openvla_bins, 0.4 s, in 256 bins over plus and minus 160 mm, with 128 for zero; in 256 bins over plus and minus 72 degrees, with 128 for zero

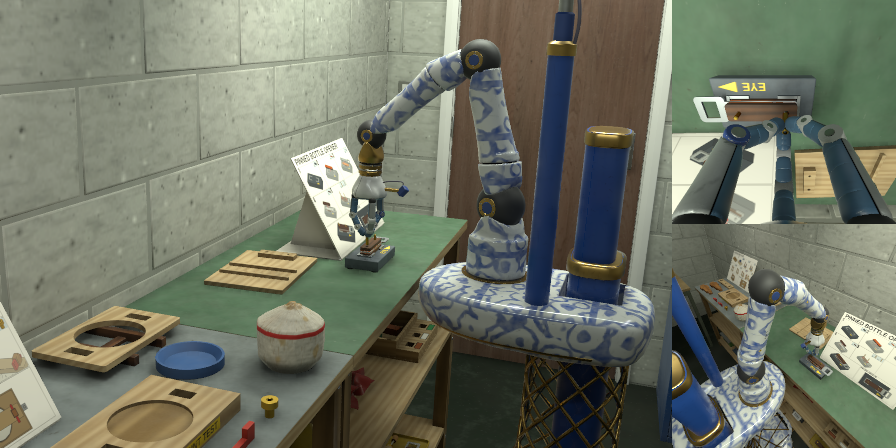R 82 17 1992, -3 96 26, -77 15 -62, 3, tips 0 -8 146, 9 5 147, -9 5 148. Base. Camera 619, 3 -97 -26

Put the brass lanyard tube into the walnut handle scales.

128 131 128 130 126 134 0 128 128 128 128 128 128 128 128 128 128 128 128
